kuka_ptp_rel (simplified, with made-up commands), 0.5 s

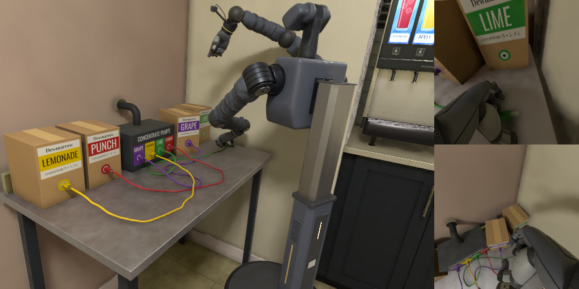R joints 126 -9 -83 70 97 -85 118, 455 228 543, -8 54 -84, 89 -34 -30, 16, tips 16 25 106, 17 68 108, 6 43 74, -10 40 66, -22 39 60. L joints 51 4 -86 68 10 -82 137, 594 -10 3, 32 -24 -92, -59 -81 0, 32, tips 16 -15 109, 15 -80 111, 6 -43 74, -10 -40 66, -21 -39 60. Torso joints 870. Base. Camera -729 903 523, 80 -52 -30, -52 -85 8

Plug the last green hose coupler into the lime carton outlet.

R: PTP_REL {A1 -0.20, A2 0.07, A3 -0.08, A4 -0.29, A5 -0.03, A6 0.07, A7 -0.36}
R: GRIP(15.2)
L: PTP_REL {A1 -0.14, A2 5.03, A3 4.91, A4 4.59, A5 6.79, A6 7.75, A7 -4.59}
L: GRIP(46.6)
L: SET_thumb({thumb_x -0.9, thumb_y 4.2, thumb_z 6.6})
L: SET_index({index_x 0.0, index_y -9.0, index_z 6.9})
